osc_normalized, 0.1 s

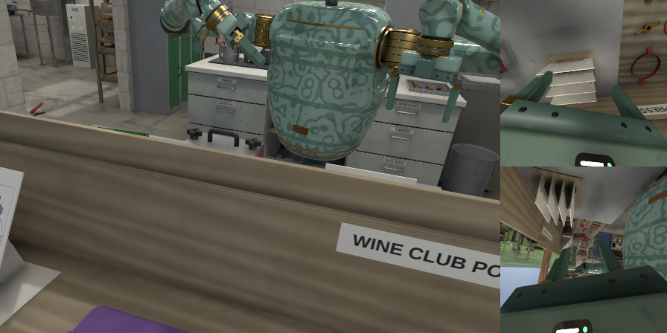R 414 1 372, -29 73 -62, -77 -56 -30, 54. L 318 372 313, 0 0 -100, 0 100 0, 110. Base. Camera 1197 553 527, -74 -52 -42, -60 80 7

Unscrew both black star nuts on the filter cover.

[0.004, -0.007, -0.003, 0.066, 0.043, -0.070, 0.02, 0.000, 0.000, 0.000, 0.000, 0.000, 0.000, -1.00, 0.000, 0.000, 0.000]
